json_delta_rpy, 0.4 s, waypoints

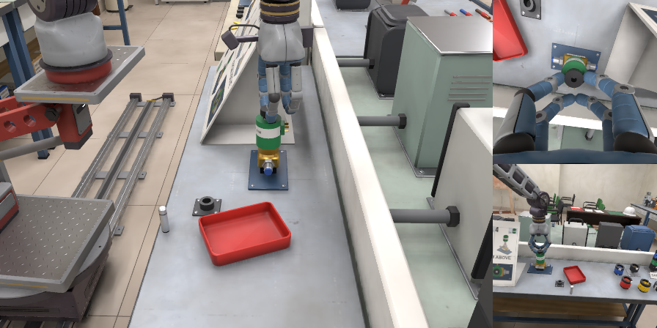R 823 -323 126, 1 -1 -100, -28 96 -1, 25, tips 18 -21 147, 18 20 146, -18 7 142, -18 -7 142. Base. Camera 866 -1019 463, -12 83 -54, 99 13 -2

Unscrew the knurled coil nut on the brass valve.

{"arm": {"position": {"x": -2.2, "y": -13.8, "z": -0.3}, "rotation": {"roll": 0.8, "pitch": 0.1, "yaw": -42.7}, "grip": 0.27, "thumb": {"thumb_x": 0.0, "thumb_y": -5.2, "thumb_z": -0.1}, "index": {"index_x": 0.0, "index_y": 6.5, "index_z": 0.0}, "middle": {"middle_x": 0.0, "middle_y": 10.5, "middle_z": 2.1}, "ring": {"ring_x": 0.0, "ring_y": -10.5, "ring_z": 2.0}}, "base": {"forward": 0.0, "left": 0.2, "turn_left": 0.0}}
